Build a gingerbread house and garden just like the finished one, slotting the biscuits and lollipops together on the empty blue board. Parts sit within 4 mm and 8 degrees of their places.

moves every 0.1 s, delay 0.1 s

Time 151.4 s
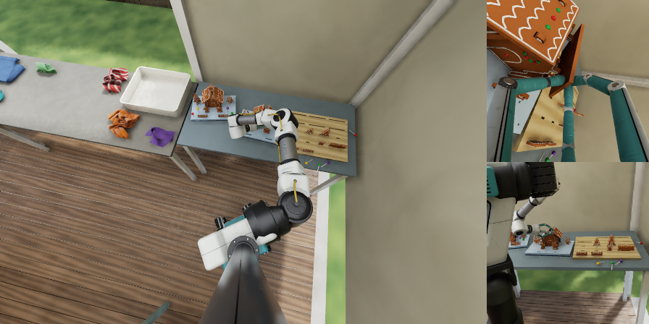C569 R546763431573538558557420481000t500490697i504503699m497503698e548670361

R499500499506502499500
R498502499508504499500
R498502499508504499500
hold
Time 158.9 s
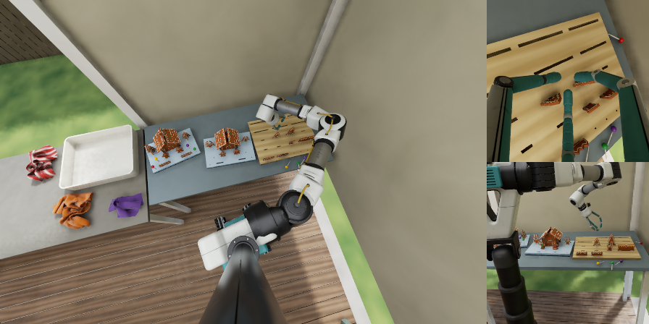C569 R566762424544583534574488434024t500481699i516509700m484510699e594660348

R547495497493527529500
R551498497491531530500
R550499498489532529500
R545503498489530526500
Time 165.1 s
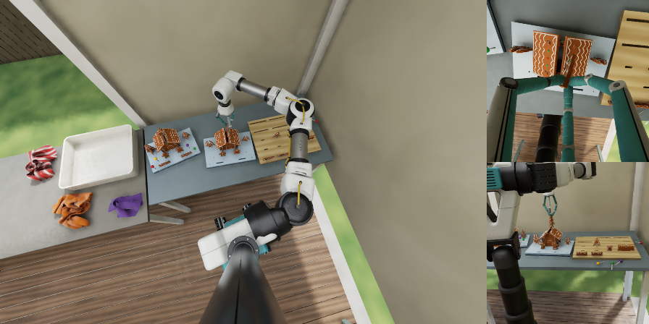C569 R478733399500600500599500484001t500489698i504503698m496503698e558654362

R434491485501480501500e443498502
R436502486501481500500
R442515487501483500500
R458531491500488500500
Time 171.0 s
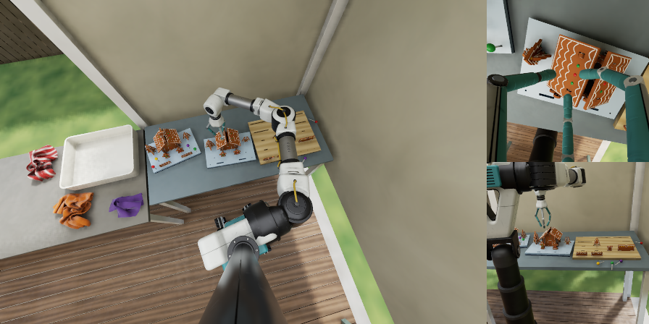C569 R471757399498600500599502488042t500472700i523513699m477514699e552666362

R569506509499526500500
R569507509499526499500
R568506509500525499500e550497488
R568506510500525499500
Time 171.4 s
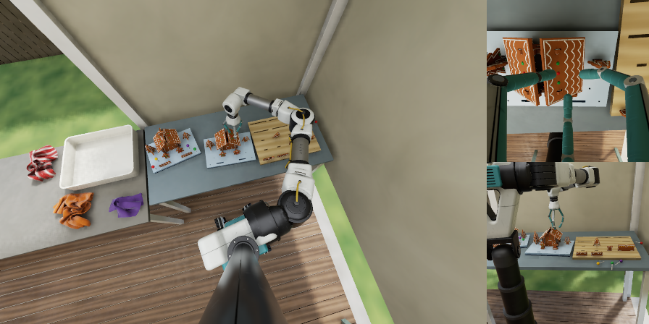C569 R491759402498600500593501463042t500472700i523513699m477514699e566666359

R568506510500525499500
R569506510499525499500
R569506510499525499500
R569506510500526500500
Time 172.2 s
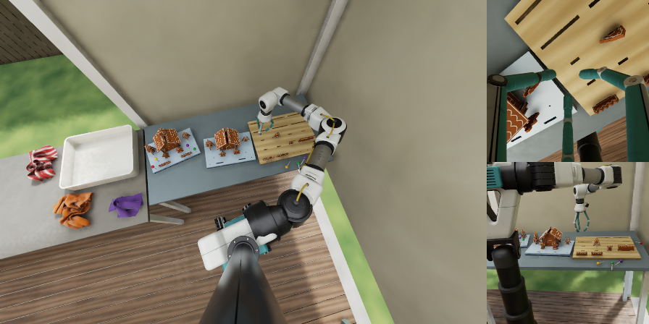C569 R538764409499600500556500417042t500472700i523513699m477514699e595665347

R567507509500524499500e523498483
R558515508500521499500
R545522506500517499500
R528525503500511499500
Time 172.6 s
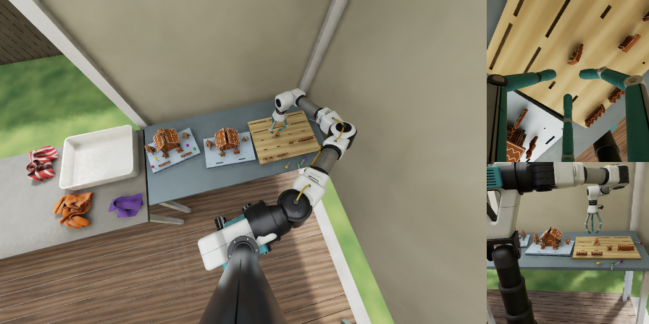C569 R559768413500600500531500405042t500472700i523513699m477514699e603664341

R513522501
R504513499
R500505498501500500500
hold
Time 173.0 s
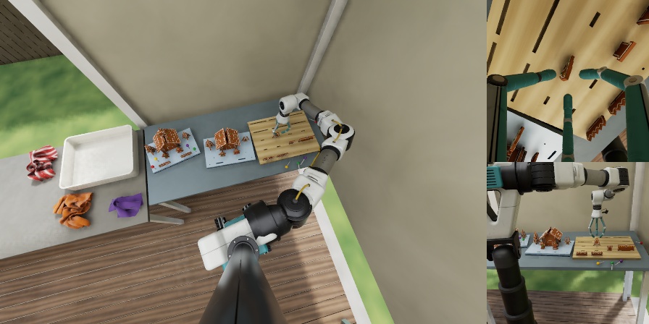C569 R565775414500600499524499403042t500472700i523513699m477514699e603667340

hold
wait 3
R498498499
hold
hold
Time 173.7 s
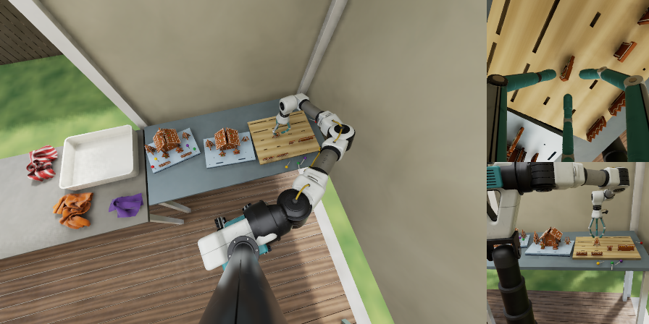C569 R564775414500600500524500403042t500472700i523513699m477514699e603667340

hold
hold
R500504498t500505500i496498500m504498500
R501511497
R501516497t500505500i496498500m504498500
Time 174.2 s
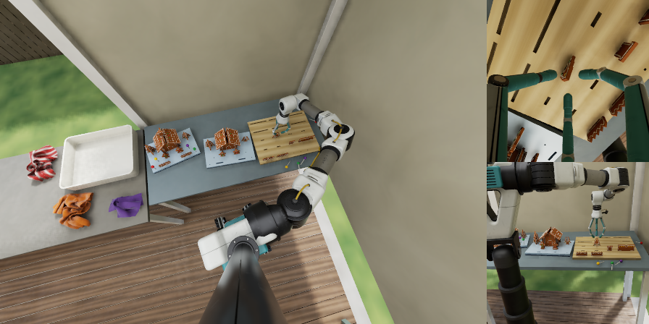C569 R564777414500600500524500403034t500477699i520512699m479512699e602668341

R501517497t500505500i496498500m504498500
R500511498t500505500i497498500m504498500
R499505499t500505500i497498500m504498500
Rt500505500i497498500m504497500
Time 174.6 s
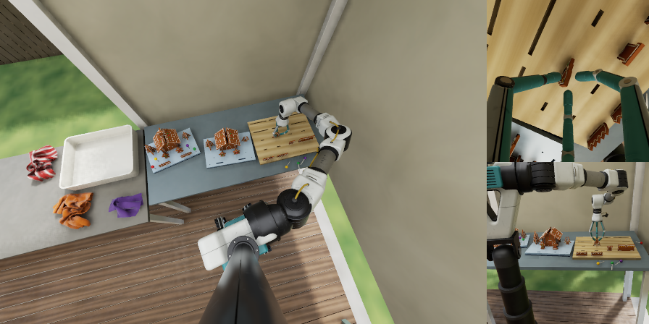C569 R565781413500600500524500403025t500482699i517510699m484510699e602670341

Rt500505500i497498500m504497500
Rt500505500i497498500m504498500
Rt500505500i497498500m504498500
Rt500505500i497498500m504498500
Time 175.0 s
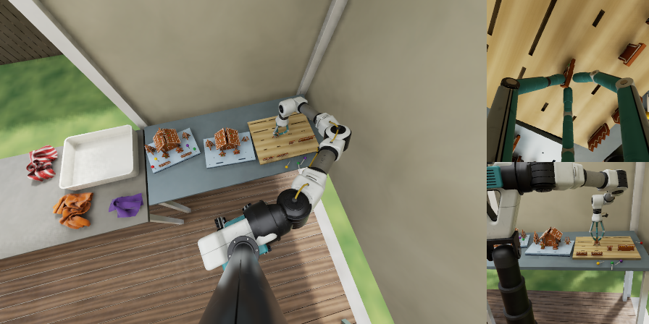C569 R565782414500600500524500403014t500489700i513507699m488507699e601670341

Rt500501500i497498500m499500500
Rt500504498i496498498m504497498
Rt500512495i487492495m514491494
Rt500519492i479487490m523486489
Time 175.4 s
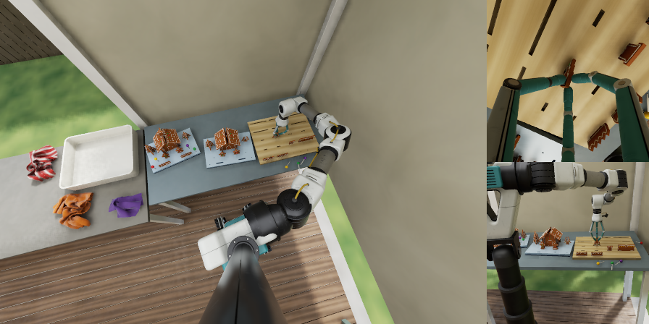C569 R565782414500600500524500403010t500491699i511507699m490507699e601670341

Rt500521491i477485489m522484489
R499492498i482485490m515485491
R499486498t500520492i483485491m514484492
R498478498i484485491
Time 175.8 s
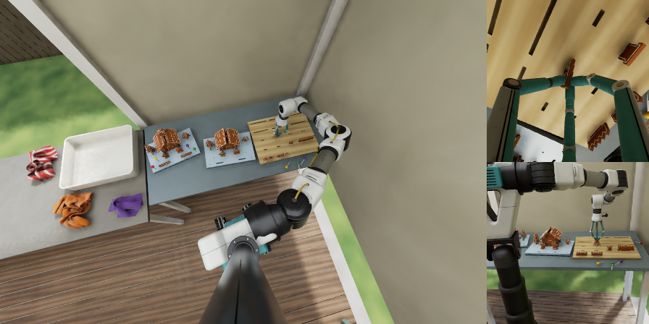C569 R565781413500600500524500403003t500492698i506506697m497506697e601670341

R495473498500496500500i484484491m514483492
R481469496500486500500
R466469494500474500500
R450471492500464500500i485483491m512482492
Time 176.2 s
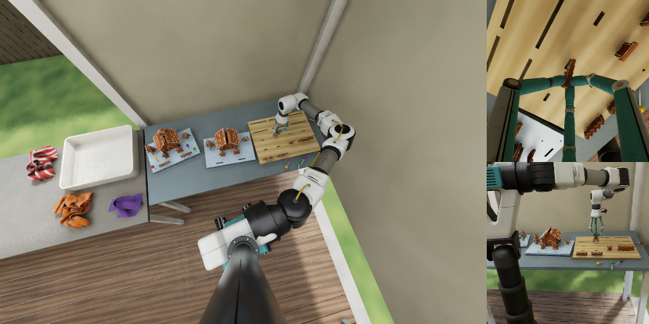C569 R561772413500600500533500405003t500492699i506506697m497506697e603667340

R442474491500458499500
R439475490500455499500e478494517
R438476489500453500500e476492518
R438476489499453500500i486483491m511482492e473494518
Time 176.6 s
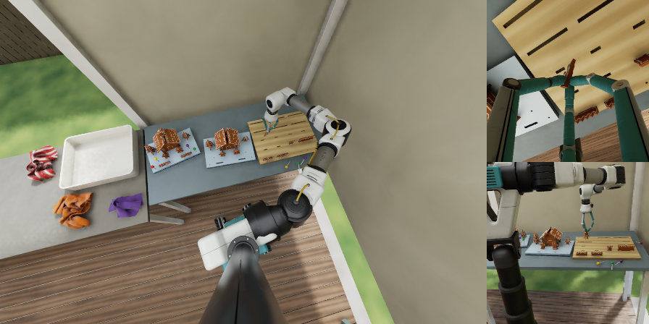C569 R543764411500600500573500432002t500491699i506505697m497505697e598664344

R438476489499453500500e472496517
R437476490500453500500e467497519
R439479490500454500500i487483492m510481493
R445488491500459500500
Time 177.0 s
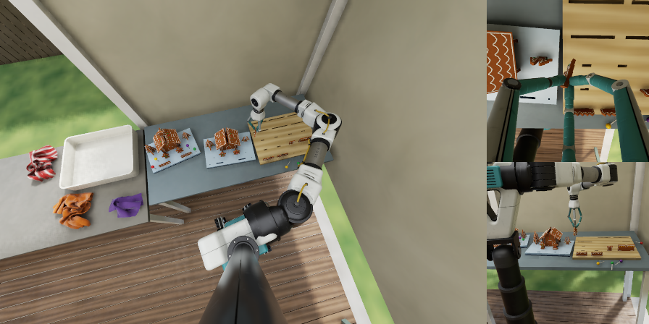C569 R522757408500600500598500481002t500491699i506505697m496505697e589662350

R456499492500467500500
R473510494500479501500t500522491i488483492m509481493
R487515496
R497512498
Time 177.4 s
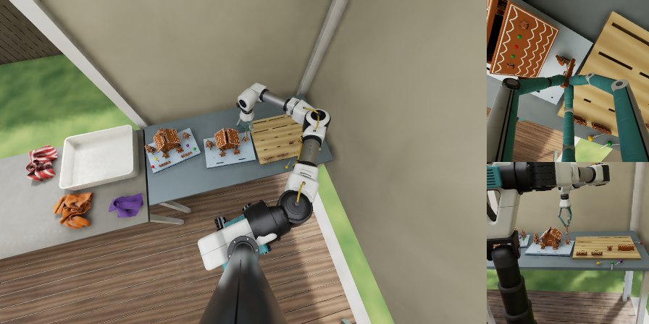C569 R509757406500600500599500517002t500490699i506504697m496504697e580663355

Ri489483492m507481493
R500501499
hold
hold
hold
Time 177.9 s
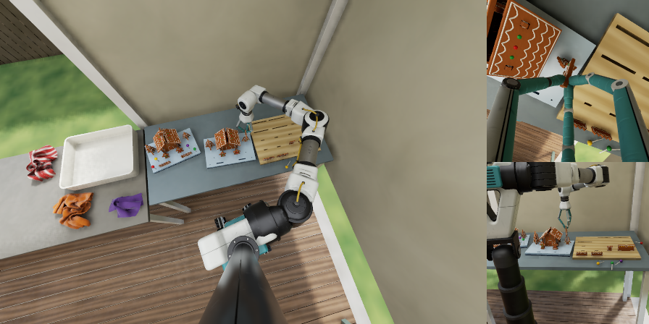C569 R508759406500600500598501518002t500490699i506504697m496504697e579664355

Ri490483493m506482494
R500499498
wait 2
R500501499499500500500
R501504499498501500500
R501508499
R500510499
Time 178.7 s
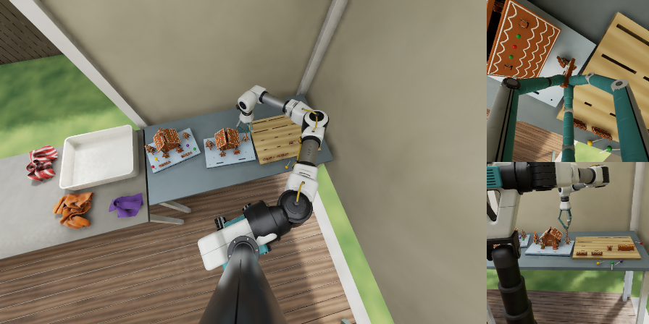C569 R508760406499600499598501518002t500490699i506504697m496504697e579665355

R499515499
R499520498
R499522498
R499520498t500524490i491482493
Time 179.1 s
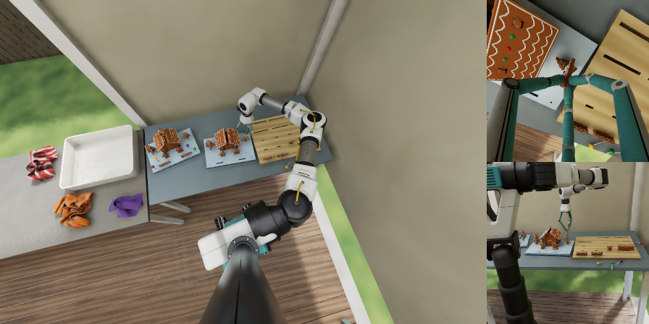C569 R509765406499600498599501517002t500490699i506504697m496504697e577667355

R499517499
R500516498
R500516499
R500515499
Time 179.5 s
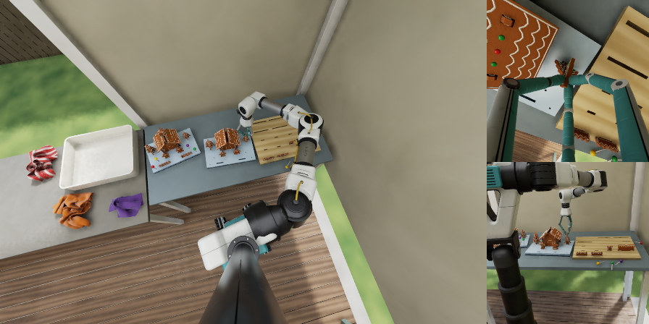C569 R509773406499600498599501517002t500490699i506503697m496504697e576671355

R500510498
hold
R499500499
hold
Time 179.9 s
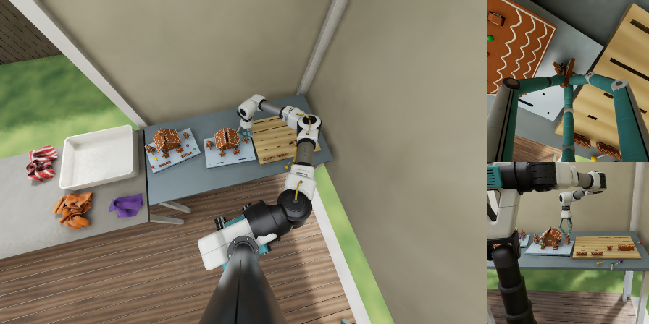C569 R509777406499600498599501517002t500490699i506503697m496504697e575673355

hold
hold
hold
R500498498t500518493i491489495m504487496
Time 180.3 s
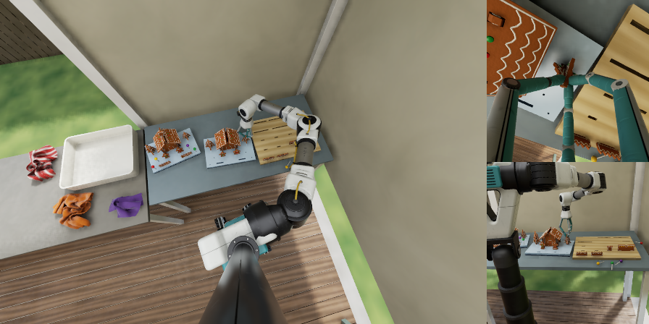C569 R509777406499600498599501517002t500490699i506503697m496504697e575673355

Rt500506498i498495499m501495499
Rt500499500i501500500m499500500
Rt500499500i501500500m499501500
Rt500499500i502501500m498501500
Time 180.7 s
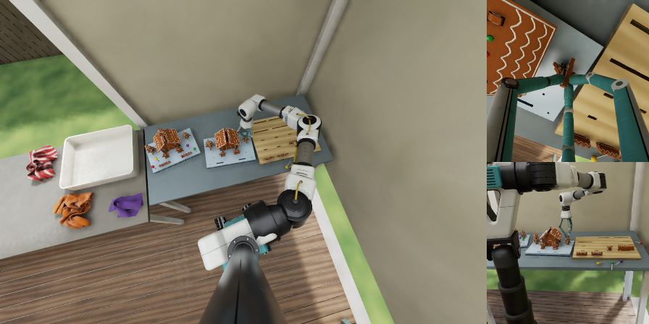C569 R509777406499600498599501517006t500487699i507504698m495505698e575673355

R499497499t500499500i502501500m498501500
R499492499t500495499i506503500m492503500
R500485499t500489500i511506501m487506501
R503477499500501500500t500488500i512507501m486507501
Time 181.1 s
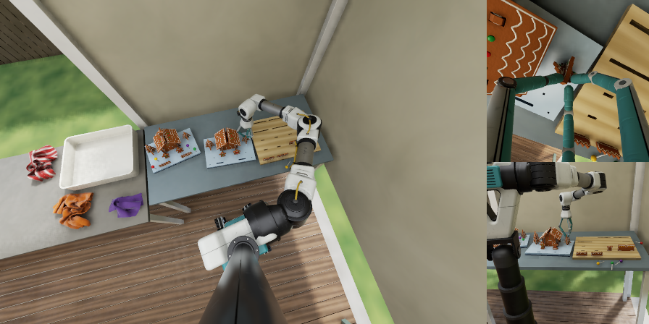C569 R509775406499600498599501517016t500483699i512507698m490507698e575672355

R509472499500504500500i509505501m490505501
R525477498500510500500t500497500m495502501
R542486499500517500500
R557496498500522500500e540491483
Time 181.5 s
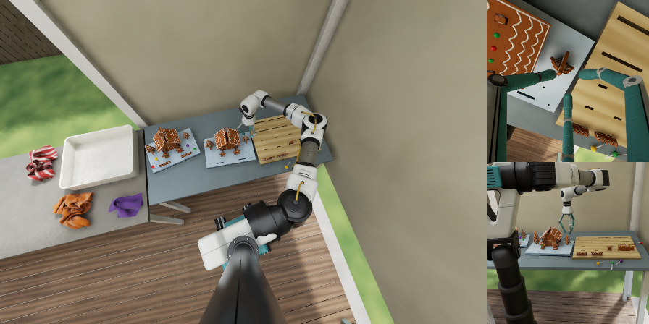C569 R514768406499600498599501510040t500473699i523513699m477513699e580669354

R563501499500525499500e540494480
R565503499500526499500e538496479
R564503499500527499500e536498478
R564504499500526499500e534498477
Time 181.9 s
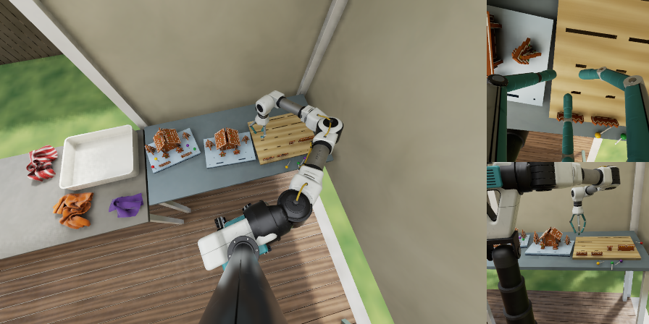C569 R534768406499600499598500482041t500473699i523513699m477513699e593666348

R564503499500526499500e531497478
R565503499500526499500
R565503499500526499500
R565504498501526499500
